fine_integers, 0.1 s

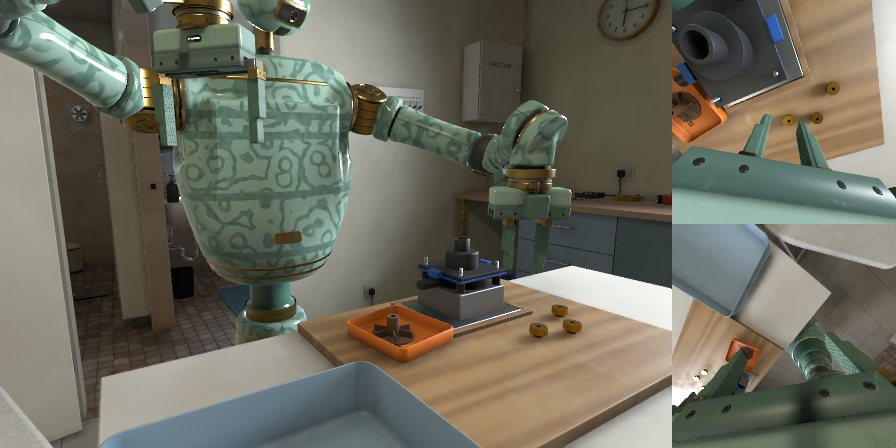R 413 -190 337, 0 0 -100, -64 -77 0, 110. L 502 277 131, -2 -1 -100, 55 83 -2, 36. Base. Camera 946 -285 309, -88 44 -17, 45 89 -2
41336,-19023,33715,29513,-10693,79,11000,50220,27667,13125,-8983,-29954,201,3646,0,0,0

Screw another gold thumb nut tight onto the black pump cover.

41332,-19015,33724,29517,-10694,64,11000,53067,27533,8866,-6388,-30728,85,3646,-12,-1,1
